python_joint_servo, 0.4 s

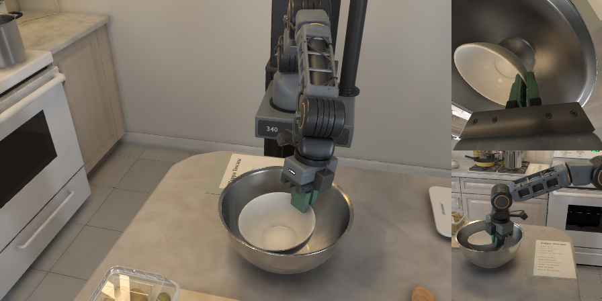R joints -11 48 63 -7 65 -37, 654 93 107, 11 -10 -99, -76 63 -15, 6. Torso joints 539. Camera 1308 131 659, -80 -24 -55, -26 96 -3
arm.servo_j([-0.192, 0.834, 1.094, -0.131, 1.131, -0.639])
arm.gripper.move(0.006)
torso.move(0.539)

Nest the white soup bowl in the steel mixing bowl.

arm.servo_j([-0.184, 0.881, 1.087, -0.086, 1.124, -0.663])
arm.gripper.move(0.000)
